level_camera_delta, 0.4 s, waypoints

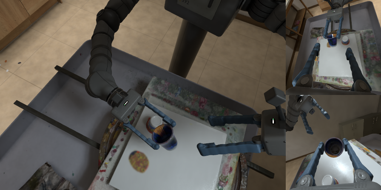R 74 517 129, 79 10 -61, -61 10 -78, 67. L 186 445 111, -72 69 12, 50 39 77, 96. Camera 887, 3 90 44, 100 -3 0

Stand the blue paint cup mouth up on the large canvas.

R555570461528502547498 L501499500500500497500
